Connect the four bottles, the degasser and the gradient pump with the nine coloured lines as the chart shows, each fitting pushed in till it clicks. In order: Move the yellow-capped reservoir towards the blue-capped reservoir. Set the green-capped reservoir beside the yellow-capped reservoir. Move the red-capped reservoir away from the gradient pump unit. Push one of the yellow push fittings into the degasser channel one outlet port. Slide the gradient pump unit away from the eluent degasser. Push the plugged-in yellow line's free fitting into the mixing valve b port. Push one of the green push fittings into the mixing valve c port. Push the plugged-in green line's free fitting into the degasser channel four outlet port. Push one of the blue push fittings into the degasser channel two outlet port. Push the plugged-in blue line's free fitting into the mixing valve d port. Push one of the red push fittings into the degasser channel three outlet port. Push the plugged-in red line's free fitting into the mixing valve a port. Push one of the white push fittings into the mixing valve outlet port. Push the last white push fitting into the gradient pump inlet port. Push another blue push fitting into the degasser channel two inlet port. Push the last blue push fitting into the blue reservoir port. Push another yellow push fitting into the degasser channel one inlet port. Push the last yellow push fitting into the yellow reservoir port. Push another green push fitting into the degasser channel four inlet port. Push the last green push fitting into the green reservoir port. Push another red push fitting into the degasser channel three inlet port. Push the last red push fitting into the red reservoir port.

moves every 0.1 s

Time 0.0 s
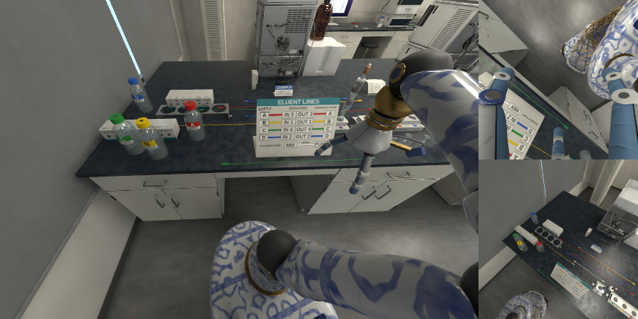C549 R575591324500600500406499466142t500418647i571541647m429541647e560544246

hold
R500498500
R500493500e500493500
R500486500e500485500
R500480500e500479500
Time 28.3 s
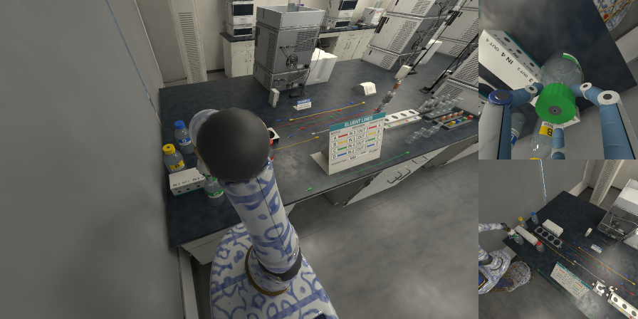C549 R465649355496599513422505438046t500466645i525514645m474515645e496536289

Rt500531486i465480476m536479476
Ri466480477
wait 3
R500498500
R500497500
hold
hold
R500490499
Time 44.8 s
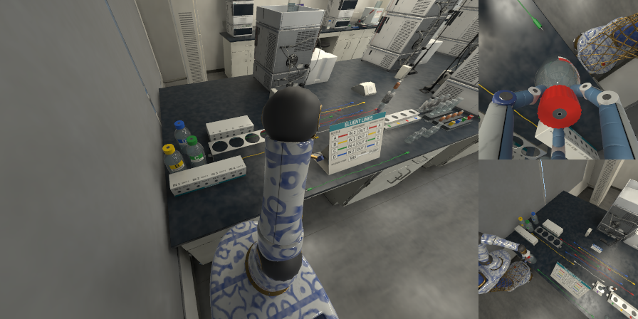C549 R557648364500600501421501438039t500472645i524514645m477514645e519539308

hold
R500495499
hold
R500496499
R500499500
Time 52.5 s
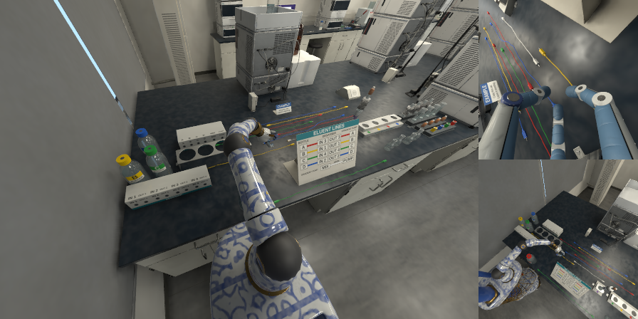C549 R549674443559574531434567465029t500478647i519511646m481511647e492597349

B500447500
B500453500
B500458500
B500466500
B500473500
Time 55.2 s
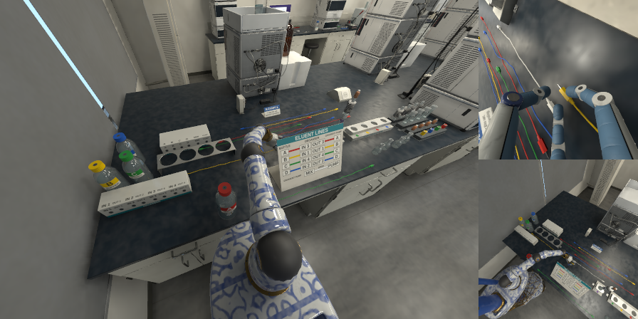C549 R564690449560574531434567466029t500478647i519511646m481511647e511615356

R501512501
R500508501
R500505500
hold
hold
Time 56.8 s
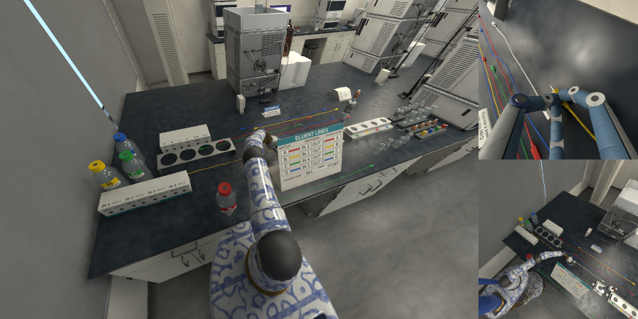C549 R565695449560574531434567466001t500495639i511503642m490502642e513618356

hold
R500500500i471487476m529487476
hold
R500501500
hold
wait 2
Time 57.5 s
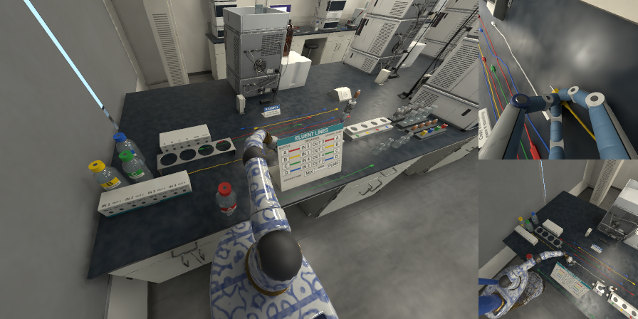C549 R565695449560574531434567466001t500495639i511502643m490502643e513619356

R500495499
R500490499500499500500
R499483499500498500500
R499478499501497500500
R500472499502496500500
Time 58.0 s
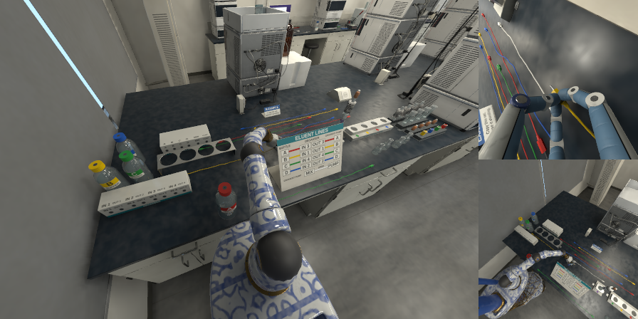C549 R564689449559574534435568465001t500495639i511502643m490502643e510611355

R501467498503495499500
R501461498504493499500
R501456498504492498500e488459489
R501449498505491498500e489457486
R502444498506490497500
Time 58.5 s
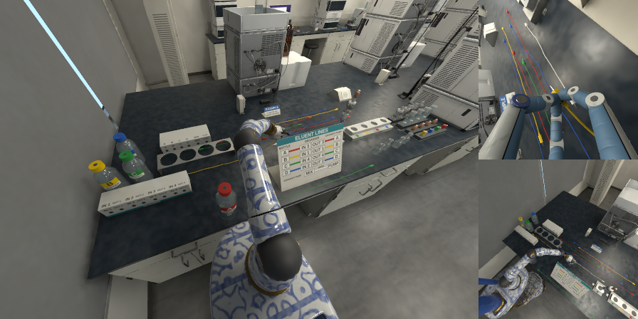C549 R565667449555569547442572462001t500496639i510502643m490502643e504590351

R503438497507489497500
R502433496508488496500
R502426496509488495500
R502422496509487495500
R503420495510486494500
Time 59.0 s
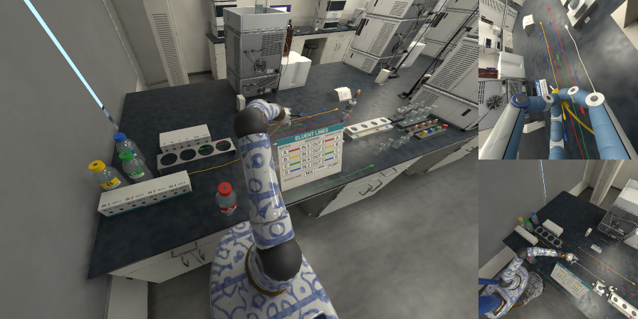C549 R566635448548558565454580462001t500496639i510502643m490502643e506563337

R504420495511486494500
R502420495511486493500
R502420494511487493500
R502419493511488493500
R501419493511490492500
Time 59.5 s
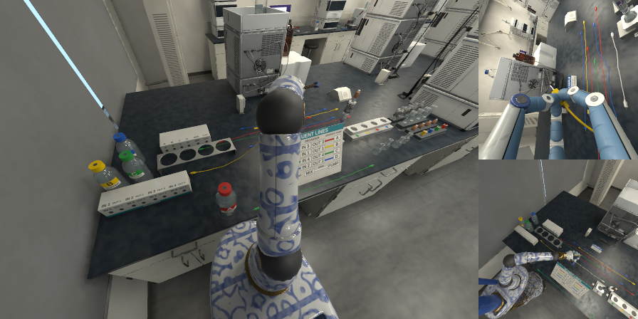C549 R566592445535539585473591469001t500496639i510502643m490502643e519543316

R500419493510491492500
R498421492509491493500
R495423490509492494500
R490426489508493495500
R483433488506493495500
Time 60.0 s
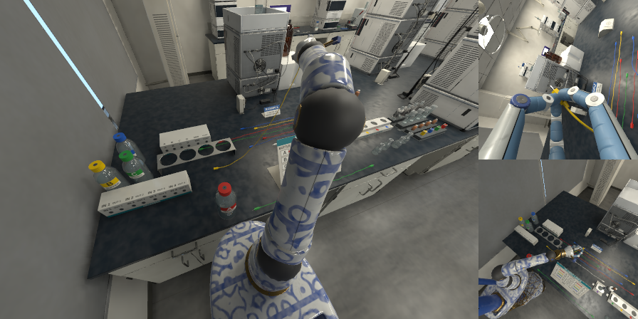C549 R564550441525520595489598482001t500496639i510502643m490502643e532536301

R479438486504493496500e518497482
R474444485503493497500e515498485
R470448484502493497500e508498488
R463454483501493498500
R459459481499493498500
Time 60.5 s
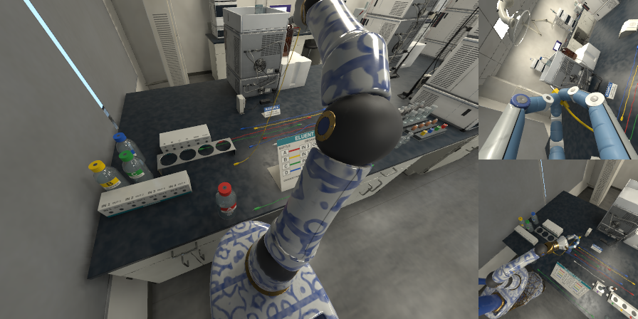C549 R549517432514513598498599487001t500496639i510502643m490502643e536534293

R455466479498492499500
R451472479497492499500
R445478477496492499500
R440483476496492500500
R436490474495491500500
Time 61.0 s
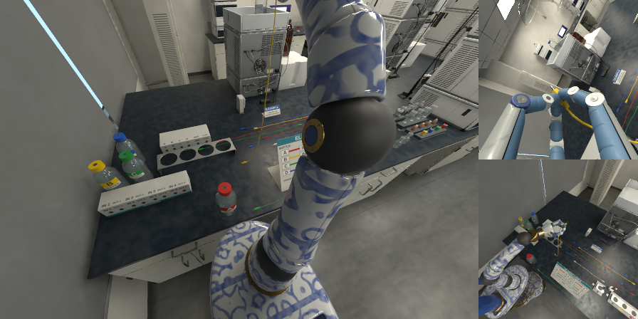C549 R522503420500518598502598482001t500496639i510502643m490502643e529532288

R434495474495490500500
R431499474495490500500
R431502473495491500500
R432506473495491500500
R434510473496491500500
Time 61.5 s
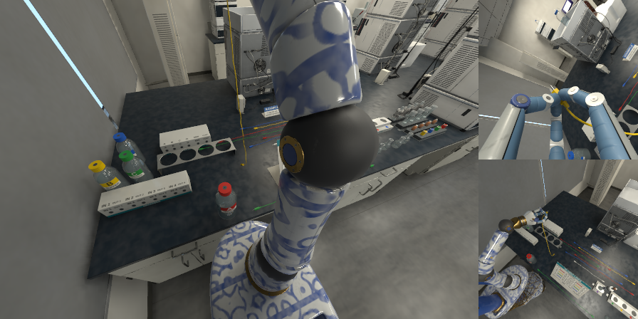C549 R485503406484527595506596474001t500496639i510502643m490502643e521531283

R437516475497492500500
R437520474497493500500
R439525475496494500500
R441530475496495500500
R444535476497496500500
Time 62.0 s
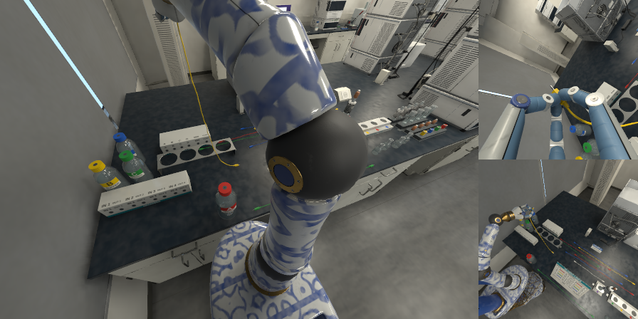C549 R452515392474532591510595469001t500496639i510502643m490502643e517531280

R445539476497496500500
R448544477496496500500
R451549478496497500500
R453553478496498499500e495505528
R454557477496499499500e490507531
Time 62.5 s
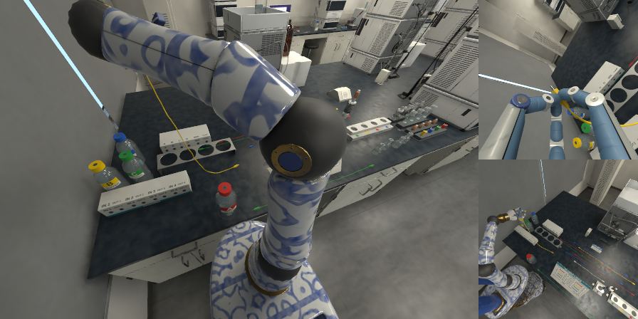C549 R425540379470538588513593464001t500496639i510502643m490502643e515532288

R458562479495499499500e484509530
R460566479495499499500e479512529
R462568478495500499500e474515529
R464568478495500499500e470517528
R467565480495500499500e468519525
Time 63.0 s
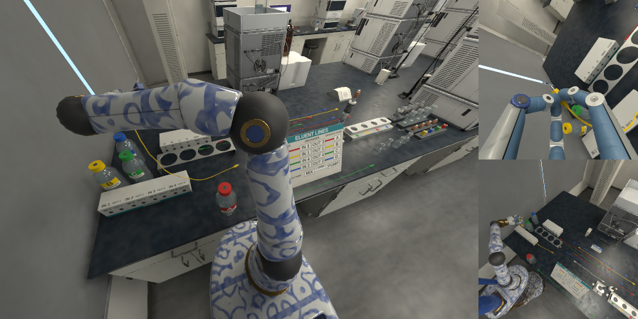C549 R404575367471545584515589457001t500496639i510502643m490502643e503539304

R470561481495499499500e467521522
R473556482496499498500e468521518
R476551484496500499500e469521514
R478546486497500499500e471521511
R481542487497499499500e474520509
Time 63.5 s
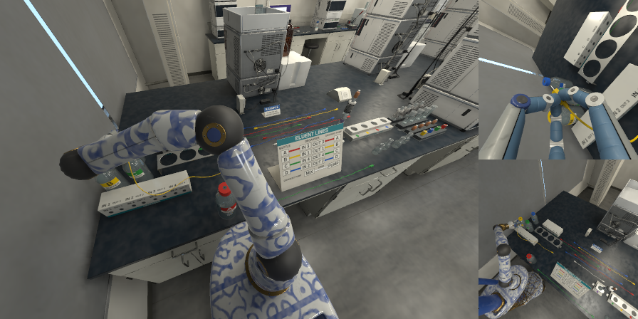C549 R390605358472552581517586451001t500496639i510502643m490502643e486550313

R484537488497499499500e478518507
R487532490e481516505
R489526492498500500500e484514503
R491521493e487512502
R493516494e490509501
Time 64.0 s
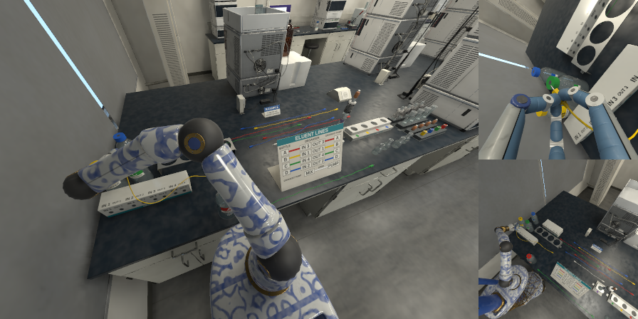C549 R383621352472555579518584448001t500496639i510502643m490502643e476559315

R496512496e493507501
R498506498
hold
hold
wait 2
R498507495
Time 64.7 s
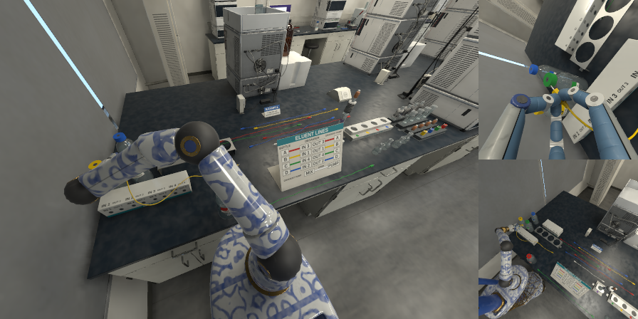C549 R382624351472555579518584448001t500496639i510502643m490502643e475560315

R494516489499500500500
R490526482498499499500
R487532476496499498500
R485539472495499498500e477523498
R484544470495499498500e475527497
